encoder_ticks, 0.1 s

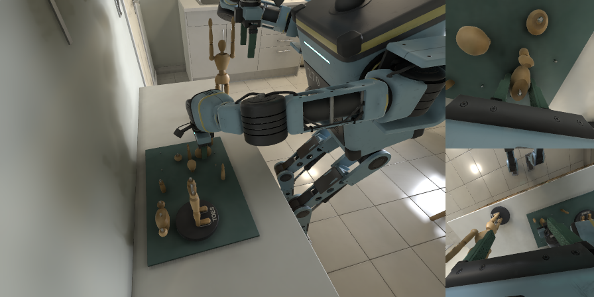R joints 122 28 -60 120 -67 115 -82, 349 -111 371, 0 0 -100, 0 100 0, 110. L joints 110 7 -112 74 -89 67 77, 528 15 23, 0 0 -100, 17 -99 0, 36. Torso joints 421. Base. Camera 530 634 629, -9 -72 -69, -99 13 0
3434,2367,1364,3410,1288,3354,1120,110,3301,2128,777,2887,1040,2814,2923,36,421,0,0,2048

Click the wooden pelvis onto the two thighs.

3434,2367,1364,3410,1289,3354,1120,110,3307,2130,780,2893,1043,2819,2928,26,421,0,0,2048
